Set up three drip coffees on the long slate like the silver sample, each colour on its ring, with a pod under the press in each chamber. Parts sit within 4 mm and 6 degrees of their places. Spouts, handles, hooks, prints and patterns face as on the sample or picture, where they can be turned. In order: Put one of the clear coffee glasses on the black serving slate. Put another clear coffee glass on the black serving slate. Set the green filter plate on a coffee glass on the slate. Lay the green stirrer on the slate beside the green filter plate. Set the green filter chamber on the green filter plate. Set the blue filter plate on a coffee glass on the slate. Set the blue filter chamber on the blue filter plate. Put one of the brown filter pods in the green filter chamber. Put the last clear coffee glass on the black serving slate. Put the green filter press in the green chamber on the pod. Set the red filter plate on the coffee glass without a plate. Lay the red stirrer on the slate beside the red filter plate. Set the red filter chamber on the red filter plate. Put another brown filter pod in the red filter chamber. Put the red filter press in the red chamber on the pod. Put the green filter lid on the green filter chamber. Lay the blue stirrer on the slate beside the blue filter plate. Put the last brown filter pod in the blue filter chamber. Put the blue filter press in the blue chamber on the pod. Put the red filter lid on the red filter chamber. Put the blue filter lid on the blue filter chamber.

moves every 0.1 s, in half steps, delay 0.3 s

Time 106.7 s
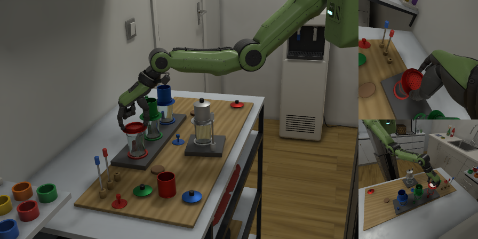C526 R453649550500600501403500475038t515511624i515584626m506545564r490542558e548603571

R501510499
R501508499
R500508500
Rt501502500i501497500m500499502r500500501
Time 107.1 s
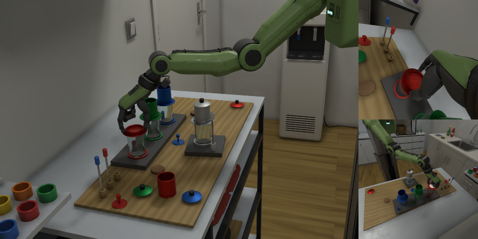C526 R453651550500600501403500475038t515511624i515584626m506545564r490542558e548603571

Rt500496501i500503500m500499507r500499505
Rt500492500i500507499m500499508r500498507
Rt500492500i500508500m500499507r500498507
Rt500493500i500507500m500500504
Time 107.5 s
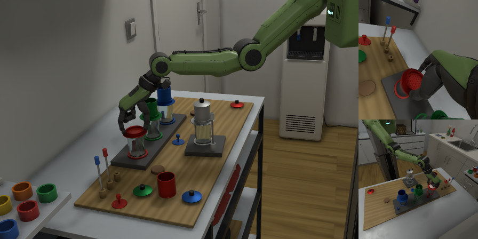C526 R453651550499600501403500475037t515511624i515583626m506544567r490542559e548603571

Rt500497500i500505500r500500502
hold
Rt500501500i500499500
R500498500
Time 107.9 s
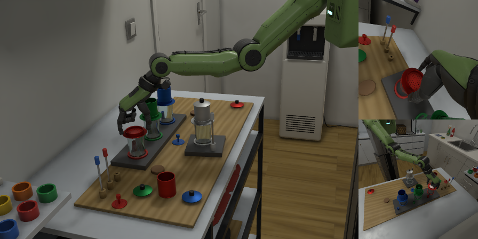C526 R453652550500600501403500475050t515502624i515592625m506543574r490540566e548603571

R500496500i500498500
R500492500
R500492500
R500490500
R500488500
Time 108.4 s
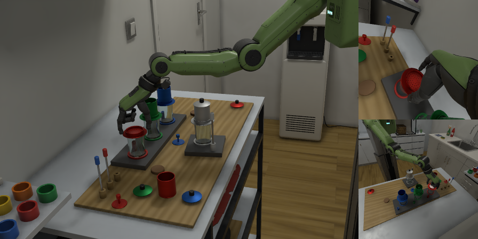C526 R453651550500600501403500475049t515503625i515590625m506543574r490540566e548603571

R501486499
R501484499
R500484500
R500486500
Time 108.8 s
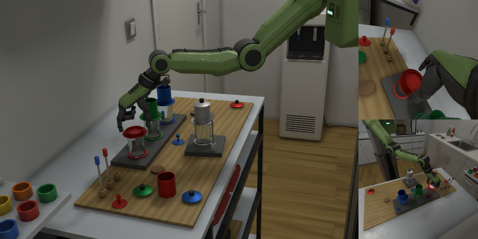C526 R453648550500600501403500475049t515503625i515590625m506543574r490540566e548603571

R500488500
R500490500t500503500i500496500
R500492500t500511500i500488500
R500494500t500511500i500488500
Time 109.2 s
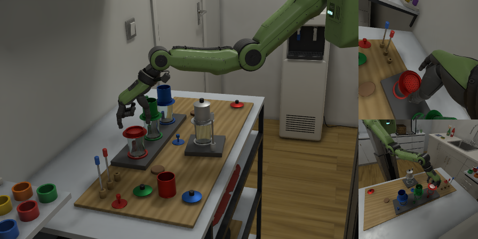C526 R453646550500600501403500475049t515503625i515590625m506543574r490540566e548603571

Rt500511500i500488500
Rt500510500i500488500
Rt500509500i500495500
Rt500509500i500494500
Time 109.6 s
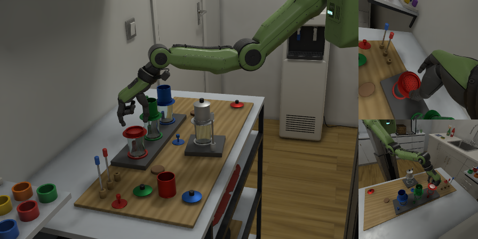C526 R453645550500600501403500475032t515514625i515578625m506543574r490540566e548603571

Rt500500499i500496499
Rt501504499i501490499m500500498r500500497
Rt500501500i500499500m500500501r500500499 B500500506
Rt500506499i500497499m500500499r500500499 B500500520
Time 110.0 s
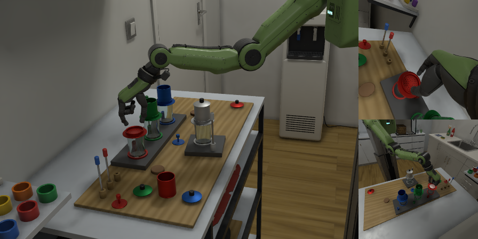C526 R453645550500600501403500475019t515523624i515570625m506543574r490540566e548603571

R500500497t500501500i499503500m500500501r500500502 B500500540
R500500494t500502500i500497500r500500501 B500500555
R498500493t501504499i501495499m500500498r500501498 B500500562
Ri501494499m500500497r500500497 B500500559
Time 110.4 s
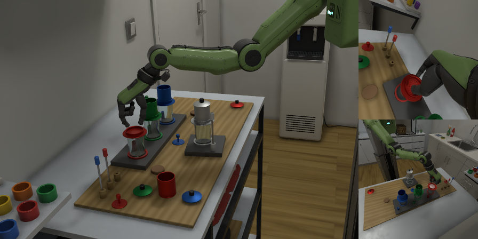C526 R453645541500600501405500470013t515526624i515566624m506543573r490540565e546603567

Rt500499501i499503501m500500501r500500501 B500500548
B500500531
R500500506m500500502 B503500515
Ri500502500m500501501 B514500515
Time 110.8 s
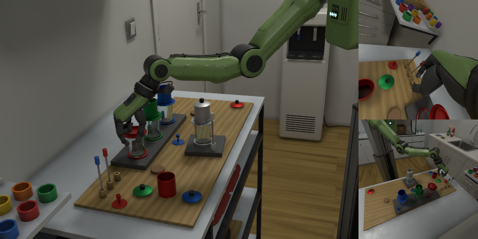C526 R456645510500600501411500454009t516529623i516563624m506543571r490540564e544603552

B529501529
Rm500500501 B541502544
R491508489 B542502545
B533501533
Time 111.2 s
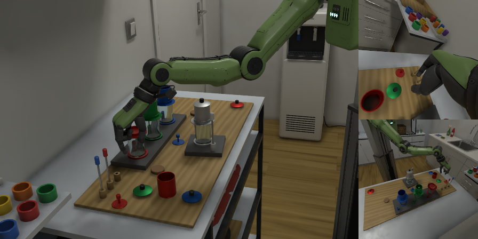C526 R455643499499600500414499449015t515526625i515568626m506544574r490540566e539603544

B516500516
R510490513
hold
R506494506
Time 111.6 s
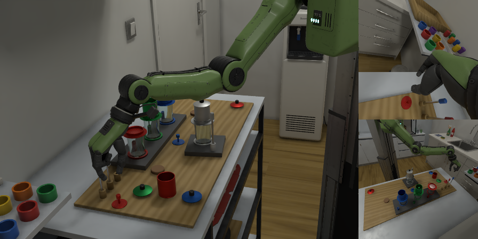C526 R445646473500600501419501441015t515526625i515568626m506543575r490540566e527603529

hold
hold
hold
hold
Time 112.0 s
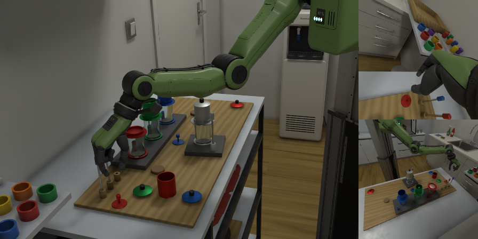C526 R447645476499600501419500441015t515526625i515568626m506543575r490540566e527603530

hold
hold
hold
R495494511500504500500
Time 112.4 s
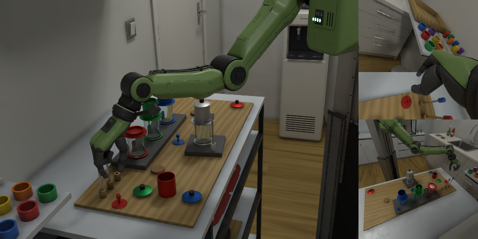C526 R447644476499600501419500441015t515526625i515568626m506543575r490540566e527603530

R491484530499510499500
R482472553496520499500
R478468568494528497500
R473472577493534496500
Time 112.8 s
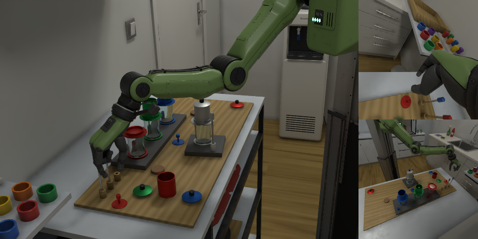C526 R446643478500600501417500444015t515526625i515568626m506543575r490540566e527603531

R473480577491536494500
R474492575493536496500
R476502574491534497500
R478512563493528499500
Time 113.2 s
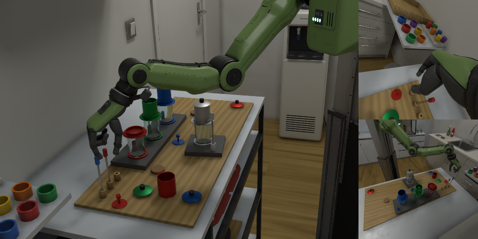C526 R441638493502600495407500464015t515526625i515568626m506543575r490540566e525606539

R482518553496522499500
R486516537499514499500
R492510526500510500500
R496506513
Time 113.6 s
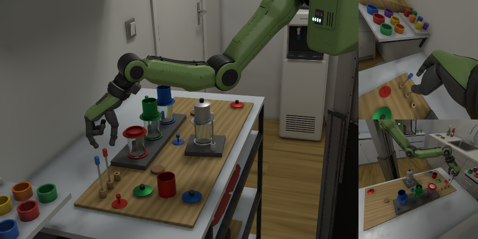C526 R437639505502599490401500483015t515526625i515568626m506543575r490540566e524608547

hold
R500500500500500500500
hold
R500500500
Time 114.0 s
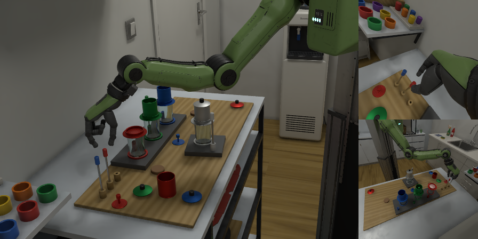C526 R436641508502599490401500488015t515526625i515568626m506543575r490540566e524609549

R501510501
R503520503t500503500i500496500
R504530501t500506499i500495499m500500499r500500499
R500532500t500503500i500497500r500500499
R500528500r501500500
R500518500t500499500r500500501
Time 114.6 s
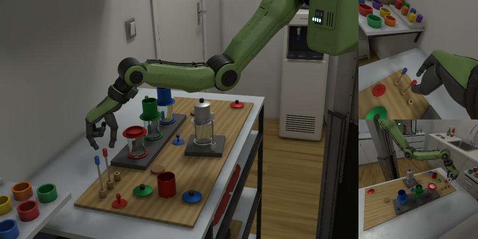C526 R436644509502599490401500488012t515528625i515566625m506543574r490540566e525609549

R501510499m500500501
hold
R500500500
Rt500504500i500495500
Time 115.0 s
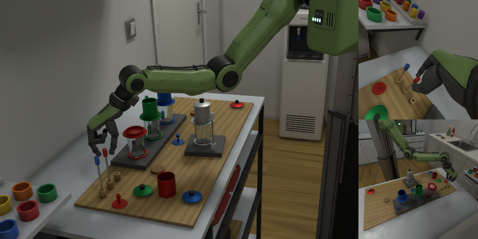C526 R436649509502599489401500488010t515529624i515565626m506543574r490540566e525610549

Rt500505500
Ri500494500
Rt500504500i501494500
Rt500504500i501494500
Rt500501499i500498499
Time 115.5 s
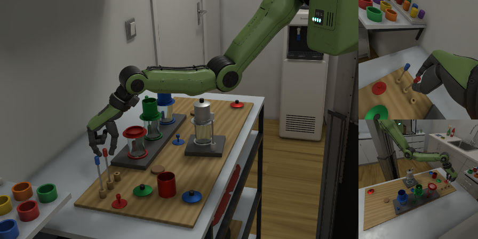C526 R436649509502599490401500488005t515532624i515561626m506543575r490540567e525610549

Rt500504498i500495498m500500498r500500498
Rm500500497r500500497
R500498500t501507499i501494499
R501486499m500500497r500500497
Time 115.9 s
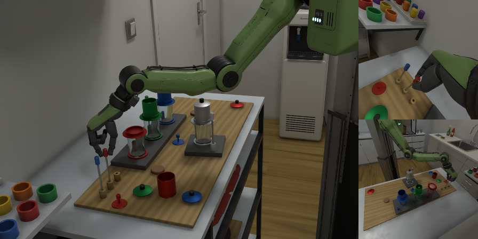C526 R436649509502599490401500488003t515533625i516558626m506543575r490540567e525610549

R501470499
R500448500t501505499m500500497r500501498
R497434503500502500500
R490434519500508500500
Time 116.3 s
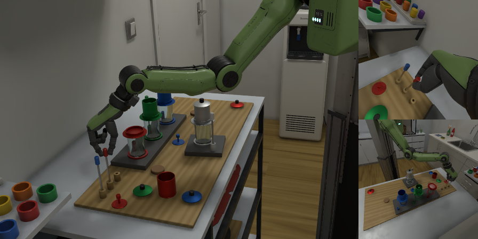C526 R436647509502599490401500488002t515534625i516558626m507543571r490540563e525610549

R481448540500514500500
R474462567500522500500
R472472584500528500500
R478478598500532500500
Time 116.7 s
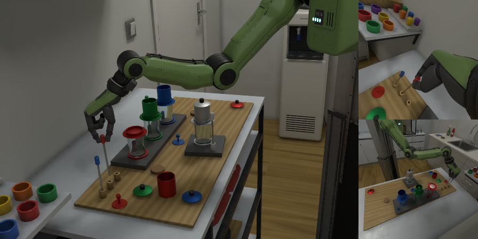C526 R434634513501599490400500493002t515534625i516558626m507543569r490541561e522607551

R487478602500534500500
R504478605501534499500
R517478603501536499500
R530478596500536500500
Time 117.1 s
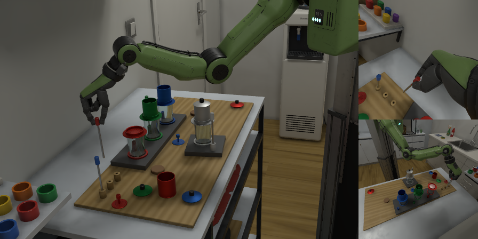C526 R429629531499599489401500514002t515534625i516558626m507543569r490541561e519606561

R542482588500536500500
R552488578500534500500
R553498568501532499500
R550508554501528499500
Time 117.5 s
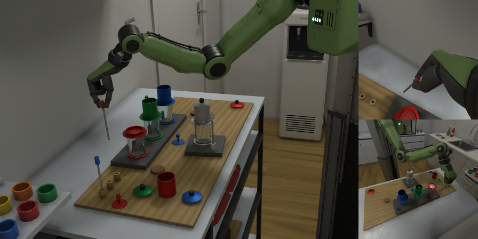C526 R433625548496599490407500536002t515534625i516558626m507543569r490541561e521608574

R545514543501522499500
R536516529500516500500
R523514519500510500500
R513508510501506499500
